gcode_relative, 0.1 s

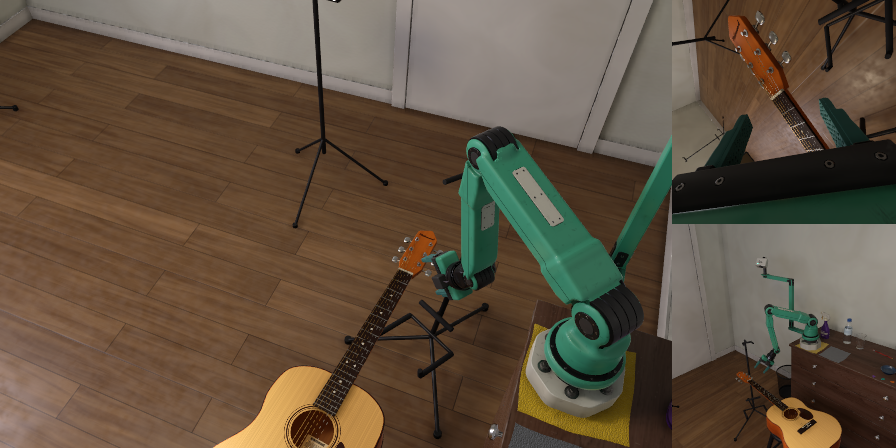R 336 -253 645, 51 -39 -77, -62 46 -64, 80. Camera 181 660 1914, 27 -59 -76, -92 -39 -3

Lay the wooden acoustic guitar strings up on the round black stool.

M2
